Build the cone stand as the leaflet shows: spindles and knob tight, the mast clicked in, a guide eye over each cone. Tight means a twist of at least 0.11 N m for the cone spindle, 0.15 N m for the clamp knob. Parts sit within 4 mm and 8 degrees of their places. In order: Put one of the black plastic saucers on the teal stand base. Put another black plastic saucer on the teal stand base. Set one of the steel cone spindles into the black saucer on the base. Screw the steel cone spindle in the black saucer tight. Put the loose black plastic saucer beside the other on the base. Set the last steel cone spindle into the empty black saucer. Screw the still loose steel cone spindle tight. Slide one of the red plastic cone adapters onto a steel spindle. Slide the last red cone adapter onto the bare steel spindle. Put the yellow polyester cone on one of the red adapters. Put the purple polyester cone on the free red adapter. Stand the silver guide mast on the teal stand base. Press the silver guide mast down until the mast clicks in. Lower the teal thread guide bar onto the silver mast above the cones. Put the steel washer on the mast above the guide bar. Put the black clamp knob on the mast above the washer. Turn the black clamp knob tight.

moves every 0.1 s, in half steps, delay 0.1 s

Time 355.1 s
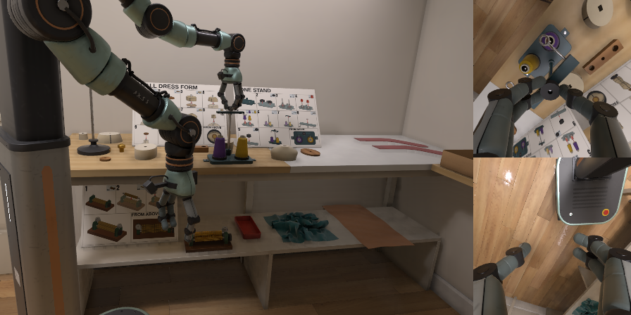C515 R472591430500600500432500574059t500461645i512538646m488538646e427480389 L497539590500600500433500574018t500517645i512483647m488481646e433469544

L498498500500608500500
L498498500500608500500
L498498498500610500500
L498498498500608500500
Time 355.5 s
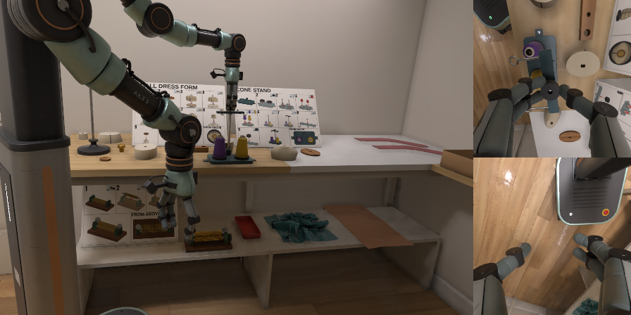C515 R472591430500600500432500574059t500461645i512538646m488538646e427480389 L497539590500600500508501600018t500517645i512484647m488481646e433468544

L498498498500604500500
L498498498500566500500
hold
hold
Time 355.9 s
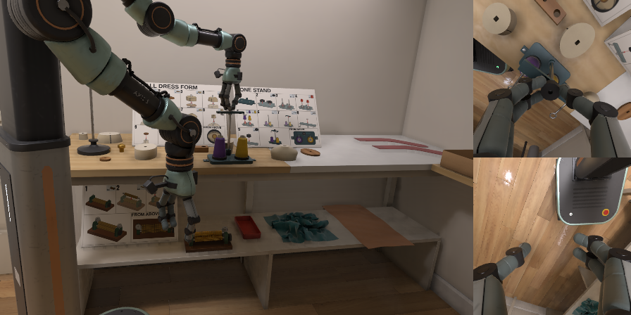C515 R472591430500600500432500574059t500461645i512538646m488538646e427480389 L497539590499600500563501577018t500517645i512484646m488482646e434468544

hold
Lt500495499i500504499m500504499
Lt500501500i500501500m500501500
Lt500501500i500498500m500498500
Lt500502500i500497500m500497500
Lt500503500i500496500m500495500
hold
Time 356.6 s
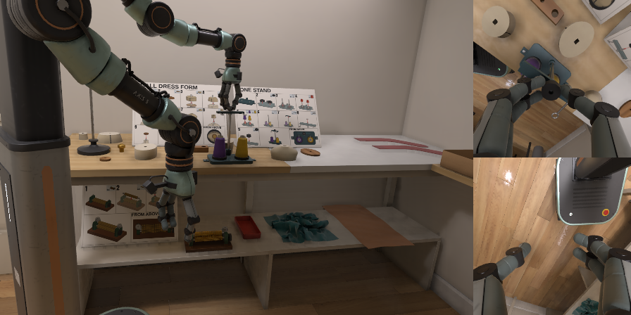C515 R471591430500600500432500574059t500461645i512538646m488538646e427480389 L497539590499600500563501577024t500521646i512481647m488479646e434468544

Lt500502499m500499500
Li500498500
L498496498502476498500t500501500i500498500
L498496498502432500500
L496498498500400500500
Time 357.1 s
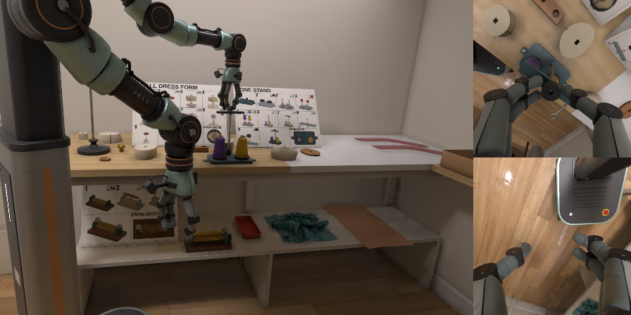C515 R471591430500600500432500574059t500461645i512538646m488538646e427480389 L497539590500600500552500586028t500523645i512478647m488478646e433469544

L496498500500392500500t500501500
L496500498500390500500
L496498498500390500500
L496498498500390500500
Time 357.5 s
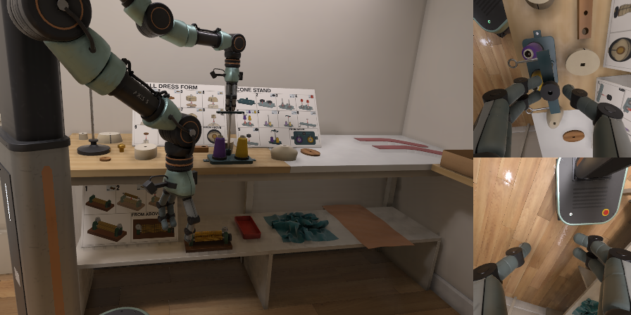C515 R471591430500600500432500574059t500461645i512538646m488538646e427480389 L497539590499600500473500596029t500524645i512478647m488478646e433469544

L496498498500392500500
L498498498500388498500
L498498498500388498500
L498496496500392500500
